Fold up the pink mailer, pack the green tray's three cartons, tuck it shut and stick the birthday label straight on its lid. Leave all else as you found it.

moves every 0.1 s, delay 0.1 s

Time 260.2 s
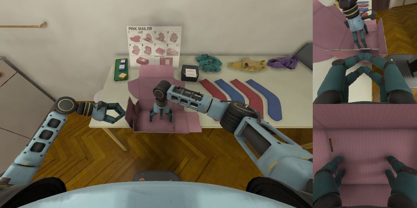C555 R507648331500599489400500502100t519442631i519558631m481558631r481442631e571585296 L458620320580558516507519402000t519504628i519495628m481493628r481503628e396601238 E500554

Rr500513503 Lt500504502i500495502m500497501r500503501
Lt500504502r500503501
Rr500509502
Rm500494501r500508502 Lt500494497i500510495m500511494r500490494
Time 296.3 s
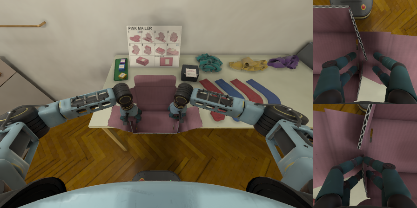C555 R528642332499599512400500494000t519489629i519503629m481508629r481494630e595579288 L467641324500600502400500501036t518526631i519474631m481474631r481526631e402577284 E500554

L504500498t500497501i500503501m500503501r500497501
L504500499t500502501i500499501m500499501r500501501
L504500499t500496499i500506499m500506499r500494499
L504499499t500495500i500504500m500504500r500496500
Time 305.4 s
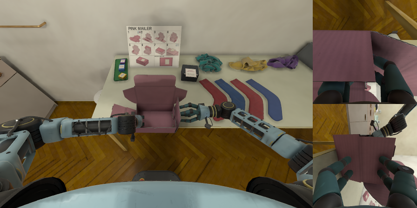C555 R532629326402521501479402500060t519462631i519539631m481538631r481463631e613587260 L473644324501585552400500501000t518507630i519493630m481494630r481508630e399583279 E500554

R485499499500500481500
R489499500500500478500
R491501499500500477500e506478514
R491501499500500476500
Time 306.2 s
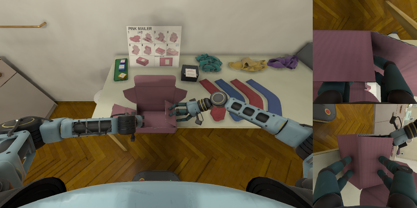C555 R525631326424565500435424500060t519462631i519538631m481538631r481462631e614577269 L473645324501585552400500501000t518507630i519493630m481494630r481508630e400583279 E500554

R492509499500501476500t500501500i500499500m500499500r500501500
R493510498502501476500t500505499i500493499m500493499r500507499
R494510496504501477500t500510499i500485498m500485498r500515498
R495508494507501478500t500514497i500479496m500479496r500521496
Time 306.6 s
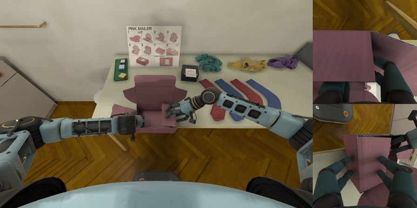C555 R523634325444583502417444500055t519465631i519536631m481536631r481465631e610575276 L473645324501585552400500501000t518507630i519493630m481494630r481508630e400583279 E500554

R496507493508501478500t500500501i500499500m500500501r500501500
R497507492509502480500t500497501i500503501m500505501r500497501
R497508492510502482500t500494502i500507502m500511502r500494501
R499510492510502484500i500506502m500505501
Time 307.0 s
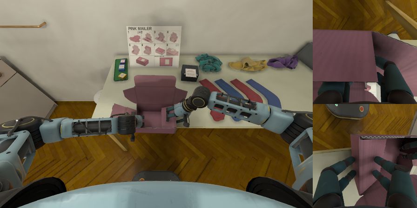C555 R523637323466593511406466497046t519468631i519531630m481530631r481469631e607575280 L473645324501585552400500501000t518507630i519493630m481494630r481508630e400583279 E500554

R500511492510502486500t500505500i500501501m500495500r500505500
R501512492508502487500m500495500r500505500e490504508
R501511493507502489500i500500499m500495500e490503508
R501509495505502491500t500502499i500497499
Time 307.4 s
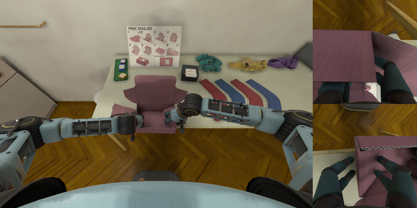C555 R523640321482596522402482497047t519471631i519535632m481529631r481471631e603576283 L473645324501585552400500501000t518507630i519493630m481494630r481508630e400583279 E500554

R502507497503502492500t500505498i500490498m500492498r500508498
R502506498501501493500t500504499
R502505499501501493500t500505499i500489499m500492498r500508498
R502504499501501494500t500504500i500491499m500493499r500506499
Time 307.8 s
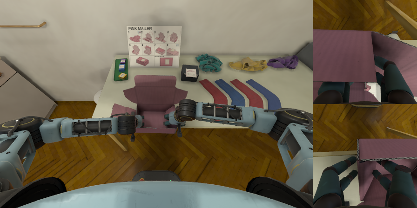C555 R524643321491596525400491498038t519476630i519530630m481524630r481477630e601577285 L473645324501585552400500501000t518507630i519493630m481494630r481508630e400583279 E500554

R502504498501501495500t500504499i500492499m500493499r500505499
R502503498500501496500t500505500i500492499m500493499r500507499
R502502499t500505499i500491498m500492498r500508498 Lt501491496i499513494m499515493r499485493
Rt500506499i500490498m500491498r500509498
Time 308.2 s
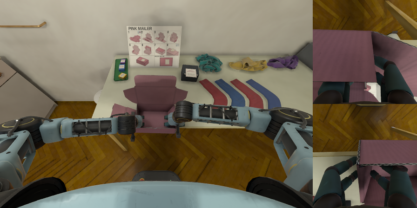C555 R525644320497596526400497499026t519481629i519523630m481519629r481481629e599578286 L473645324501585552400500501000t518507630i519493630m481494630r481508630e400583279 E500554

R502501499500500499500t500506499i500489498m500490498r500510498
Rt500506499i500488497m500488497r500511497
R502501499500500498500t500506498i500487496m500487495r500512496
Ri500485495m500486494r500513495
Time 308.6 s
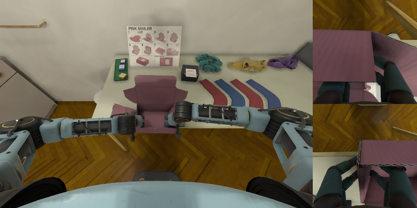C555 R525644320498596526400498500022t519484630i519522630m481518630r481483629e599578286 L473645324501585552400500501000t518507630i519493630m481494630r481508630e400583279 E500554

R502501499t500507498i500484495m500484494r500514495
R503501499t500507497i500484494m500484494r500515494
R503501499500500500500t500508497i500483494m500483493r500517493
R504500499500499504500t500509497i500481494m500482493r500518493
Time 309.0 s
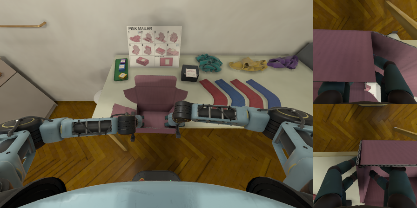C555 R525644320499596526400499500020t519484629i519521630m481517629r481483629e599578286 L473645324501585552400500501000t518507630i519493630m481494630r481508630e400583279 E500554

R506500499500498508500t500509497i500480493m500481492r500519492
R507500499500497511500t500510496i500479492m500479491r500519491
R507500499500497512500t500510496i500477491m500477490r500520491
R505500500500497513500t500510496i500476490m500476489r500520491
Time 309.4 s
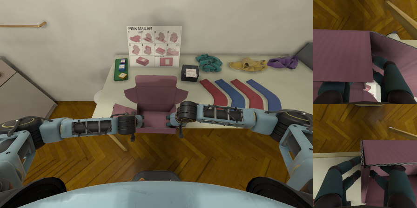C555 R526644320490596526401490498018t519486629i519521630m481517630r481485629e603577283 L473644324501585552400500501000t519507630i519493630m481494630r481508630e400583279 E500554

R504499500500497512500t500510496i500476489m500476488r500520491
R503499500500497509500i500480490
Ri500488494m500483491
hold
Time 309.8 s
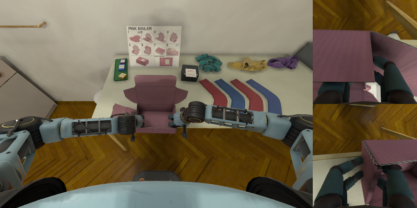C555 R527644321477594526403478494005t519490627i519511627m481510628r481490627e609576278 L473644324501585552400500501000t519507630i519493630m481494630r481508630e400583279 E500554

Rt500506498
hold
Rt500505498
Rt500502499i500493497m500488494r500510496 L499501499499500500500t500492497i499512495m499512494r499487494
Rt500499500i500497498m500492496r500506498 L497500499498500500500t500493497i499510496m499511495r499489495
Rt500497501i500500499m500495497r500503499 L495499498496500500500t501494497i499509496m499510495r499490495
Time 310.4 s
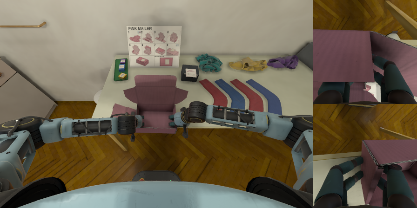C555 R527644321476594526403477494005t519490627i519512628m481511628r481490627e609576277 L473644324501586552400500501000t518507630i519493630m481494630r481508630e399582279 E500554

Rt500496501i500501500m500497498r500501500 L494498497496500500500t501495498i499509496m499509496r499491496
Rt500496502i500502501m500497499r500500501 L495497497495500500500t500497499i500504498m500505498r500495498
Rm500499500r500499501 L496497498494500500500t499500500i500501500m500499500r500499500
Ri500502501m500499500 L498496499494500500500t500502500i500498500m500498500r500502500
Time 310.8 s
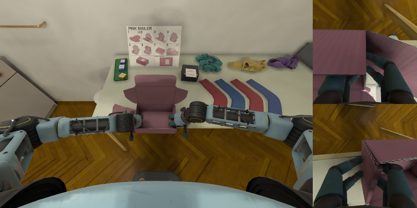C555 R527644320476594525403477494011t519486629i519514628m481512628r481488628e609576277 L471644323501588547400501501000t519507631i519492631m481494630r481509631e398581279 E500554

Rt500503500i500498500m500496500r500503500 L499496499494500500500t500504500i500496500m500496500r500504500
Ri500498500 L500497499495500500500t500510500i500490500m500489500r500510500
Rm500496499 Lt500510500i500490500m500489500r500510500
Rt500503500i500498500m500496499r500504499 Li500493500
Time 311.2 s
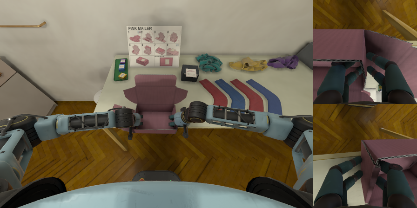C555 R527644320476594525403477494009t519488629i519513629m481512629r481488629e609576277 L471643323501591541400501501011t518514631i519486631m481488631r481515631e398580279 E500554

hold
Rm500495499 Lt500503500
Rm500495498 Lt500503501r500499500
hold
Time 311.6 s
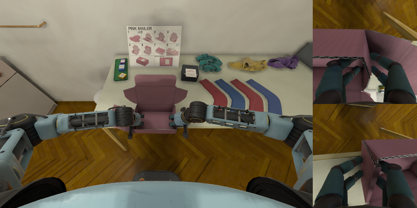C555 R527644320476594526403477494008t519489630i519513629m481512630r481489629e609576277 L471643323501591541400501501021t518518630i519481631m481481631r481521631e398580280 E500554

L500500500t501502501
L499501501499500501500i500501500
L499498502497500501500t500496500i500505500m500504500r500495500
L499493501494500501500t500495500
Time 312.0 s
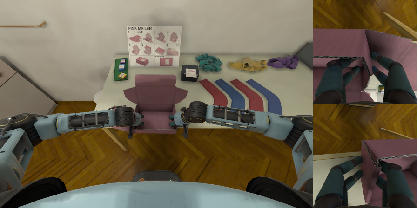C555 R527644320476594525403477494008t519489630i519513629m481512630r481489629e609576277 L471643323501591540400500501022t519520631i519481631m481481631r481520631e399580280 E500554

R499500499 L499481501489500500500t500495500i500505500
L499466501484500500500t500495500i500505500m500504500r500495500
L503456502481500499500t500495500i500505500m500504500r500495500
L509455502480500498500t500495500i500505500r500495500
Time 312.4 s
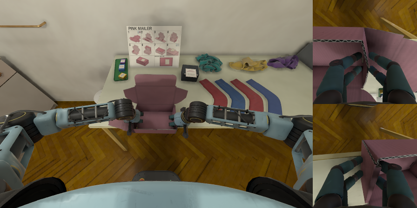C555 R527644320476594525403477494008t519489630i519513629m481511630r481489629e609576277 L471636324500596528400500501010t519514631i519488631m481486631r481515631e400576283 E500554

L522463504484501495500t500494500i500505500m500504501r500495500
L538474506491501492500t500494500i500505500m500504501r500495500
L550484508497502489500t500494500i500505500m500504500r500495500
L557490509500502487500m500506500r500495500
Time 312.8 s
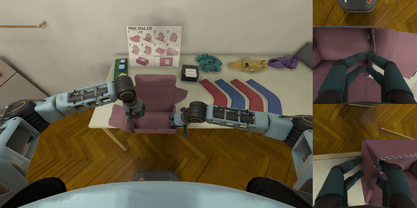C555 R527644320476594525403477494008t519489630i519513629m481511630r481489629e609576277 L479624325506599511400506501000t519507631i519493631m481490631r481509631e407574290 E500554

L560492510501502486500t500498499i500503499m500503499r500498499
L561493510501501485500t500494497i500509496m500508497r500493497
L561496510501501486500i500508497m500506498r500495498e535506512
L560499509501501487500t500495498m500505498r500495498
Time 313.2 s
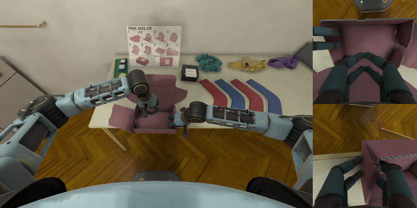C555 R527644320476594525403477494008t519489630i519513629m481512630r481489629e609576277 L500622329522597511402522503000t519506631i519494632m481493631r481506631e419577295 E500554

L559506509501501490500m500505498
L558514508i500507497
L546515506i500506497
L527511502t500496498
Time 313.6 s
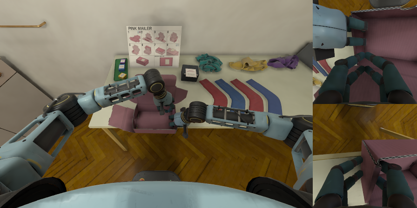C555 R527644320476594525403477494008t519489630i519513629m481512630r481489629e609576277 L520624332532594510405531504000t519506631i519494632m481494631r481506631e434579298 E500554

hold
Ri500498499
L499500500501500499500i500505497m500504498
L499500500t500497498
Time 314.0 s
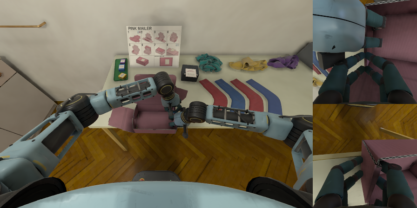C555 R527644320476594525403477494008t519489630i519513629m481512630r481489629e609576277 L525626333532594511405532504000t519506631i519494631m481494631r481506631e436579298 E500554

Lr500496498
L499501499
L499504498i500505498
L499508498
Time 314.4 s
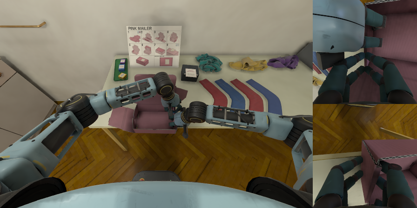C555 R527644320476594525403477494008t519489630i519513629m481512630r481489629e609576277 L525627333533594511405532504000t519506631i519494631m481493631r481506631e436580297 E500554

L499509498t500497499
L499508499
L498507499i500504498
Rr500502500 L498507499
